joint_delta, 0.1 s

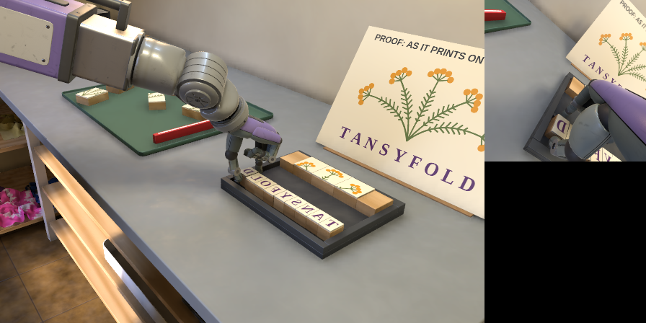R joints 37 73 56 32 -46 -54, 576 -287 35, 2 2 -100, 100 1 2, 16, tips 15 18 122, 15 67 123, 7 33 70, -8 28 65, -17 31 56. Torso joints 710. Base. Camera 99 -868 443, 55 70 -46, 79 -61 2

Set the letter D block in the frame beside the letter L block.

R500500500500500500510t500495500i500509500m500501509r500501507l500500508 B500500500
